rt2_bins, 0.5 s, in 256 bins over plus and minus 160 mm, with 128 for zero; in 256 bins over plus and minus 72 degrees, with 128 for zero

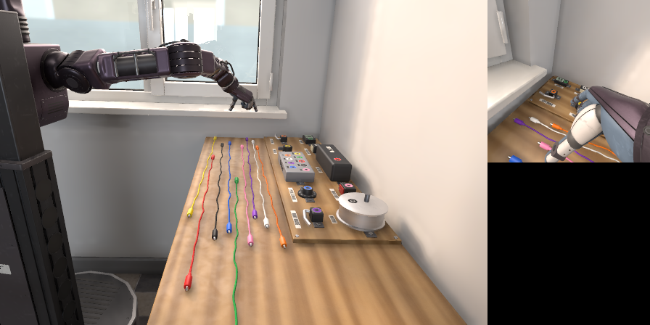R 429 -587 171, 43 7 -90, 15 -99 0, 61, tips 13 -11 103, 13 89 104, 5 37 63, -8 34 56, -18 33 50. Base. Camera -790 -745 420, 93 11 -36, 13 -99 3

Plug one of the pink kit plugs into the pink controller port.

0 127 128 68 128 128 128 155 128 145 118 129 110 119 128 128 128 128 128 128 128 128 128 128 128 128
